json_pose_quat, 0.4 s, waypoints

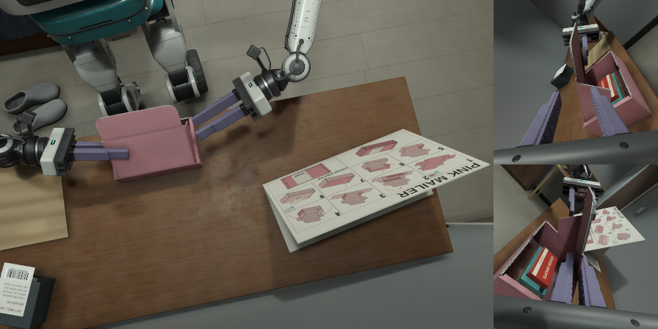R 458 -19 128, 25 95 -20, 75 -6 66, 9. L 461 173 153, 21 -96 -20, -76 -3 -65, 50. Camera 705 211 997, -15 5 -99, 29 96 0
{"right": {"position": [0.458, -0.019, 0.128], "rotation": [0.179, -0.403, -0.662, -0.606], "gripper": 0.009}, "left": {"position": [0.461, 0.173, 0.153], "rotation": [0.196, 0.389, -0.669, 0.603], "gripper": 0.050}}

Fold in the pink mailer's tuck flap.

{"right": {"rotation": [0.179, -0.401, -0.661, -0.608], "gripper": 0.000}, "left": {"position": [0.460, 0.131, 0.213], "rotation": [0.108, 0.427, -0.768, 0.466], "gripper": 0.007}}
